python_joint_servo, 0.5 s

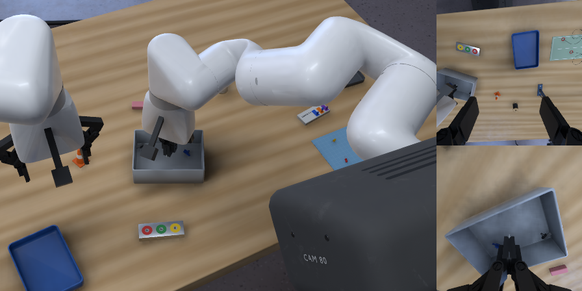R joints 47 22 -18 107 8 53 -110, 532 -52 65, 0 -1 -100, 71 71 0, 1. L joints 55 -20 -28 120 -9 78 -150, 423 187 256, 0 0 -100, 0 100 0, 89. Camera -180 216 1036, 54 -29 -79, -40 -91 7
right.servo_j([0.814, 0.386, -0.312, 1.862, 0.141, 0.919, -1.917])
right.gripper.move(0.001)
left.servo_j([0.954, -0.349, -0.488, 2.092, -0.165, 1.363, -2.617])
left.gripper.move(0.089)

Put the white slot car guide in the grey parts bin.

right.servo_j([0.802, 0.424, -0.297, 1.887, 0.155, 0.853, -1.925])
right.gripper.move(0.000)
